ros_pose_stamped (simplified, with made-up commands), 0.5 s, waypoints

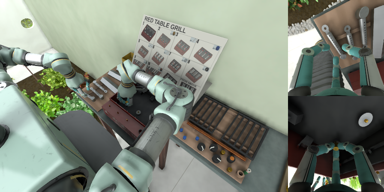R 420 148 42, -9 15 -98, -98 -20 6, 10, tips 0 -13 146, 10 7 145, -12 7 147. L 304 397 55, 12 1 -99, 99 12 12, 38, tips 0 27 147, 23 -13 146, -23 -13 146. Base. Camera 147 -286 676, 44 47 -77, 67 -74 -7
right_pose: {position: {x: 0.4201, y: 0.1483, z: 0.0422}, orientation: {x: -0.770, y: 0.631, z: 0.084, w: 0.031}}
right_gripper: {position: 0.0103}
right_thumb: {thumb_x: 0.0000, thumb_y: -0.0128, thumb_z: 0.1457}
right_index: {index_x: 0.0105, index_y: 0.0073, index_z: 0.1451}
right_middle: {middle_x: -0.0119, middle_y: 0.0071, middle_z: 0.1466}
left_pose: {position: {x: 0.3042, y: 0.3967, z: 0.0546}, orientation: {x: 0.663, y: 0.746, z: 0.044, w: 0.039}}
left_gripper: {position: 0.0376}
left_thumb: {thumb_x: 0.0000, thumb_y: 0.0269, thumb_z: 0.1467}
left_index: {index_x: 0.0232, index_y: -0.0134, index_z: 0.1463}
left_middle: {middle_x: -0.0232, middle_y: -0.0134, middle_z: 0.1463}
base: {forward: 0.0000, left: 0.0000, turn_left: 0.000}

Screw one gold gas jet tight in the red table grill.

right_pose: {position: {x: 0.4202, y: 0.1488, z: 0.0427}, orientation: {x: -0.309, y: 0.947, z: 0.086, w: -0.018}}
right_gripper: {position: 0.0000}
right_thumb: {thumb_x: 0.0000, thumb_y: 0.0008, thumb_z: 0.1387}
right_index: {index_x: -0.0044, index_y: -0.0026, index_z: 0.1360}
right_middle: {middle_x: 0.0052, middle_y: -0.0050, middle_z: 0.1345}
left_pose: {position: {x: 0.3038, y: 0.3969, z: 0.0543}, orientation: {x: 0.664, y: 0.746, z: 0.044, w: 0.039}}
left_thumb: {thumb_x: 0.0000, thumb_y: 0.0271, thumb_z: 0.1462}
left_index: {index_x: 0.0234, index_y: -0.0137, index_z: 0.1464}
left_middle: {middle_x: -0.0234, middle_y: -0.0137, middle_z: 0.1464}
base: {forward: 0.0000, left: -0.0002, turn_left: 0.000}
